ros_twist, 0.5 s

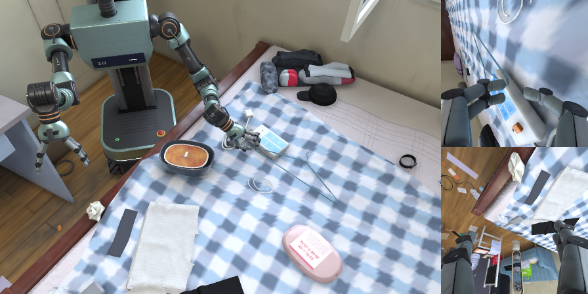R 737 -169 331, 50 0 -87, 0 100 0, 126, tips 0 -75 146, 12 74 147, -12 74 147. L 564 521 43, 36 66 -66, -31 -58 -75, 26, tips 0 22 129, 12 -21 131, -12 -21 131. Camera 1536 213 1309, -62 10 -78, 18 98 -1

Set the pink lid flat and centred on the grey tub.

right_twist: {linear: {x: 0.000, y: 0.000, z: 0.000}, angular: {x: 0.00, y: 0.00, z: 0.00}}
right_gripper: {position: 0.126}
right_thumb: {thumb_x: 0.000, thumb_y: 0.000, thumb_z: 0.000}
right_index: {index_x: 0.000, index_y: 0.000, index_z: 0.000}
right_middle: {middle_x: 0.000, middle_y: 0.000, middle_z: 0.000}
left_twist: {linear: {x: 0.009, y: 0.015, z: 0.001}, angular: {x: 0.00, y: 0.00, z: 0.02}}
left_gripper: {position: 0.026}
left_thumb: {thumb_x: 0.000, thumb_y: 0.000, thumb_z: 0.000}
left_index: {index_x: 0.000, index_y: 0.000, index_z: 0.000}
left_middle: {middle_x: 0.000, middle_y: 0.000, middle_z: 0.000}
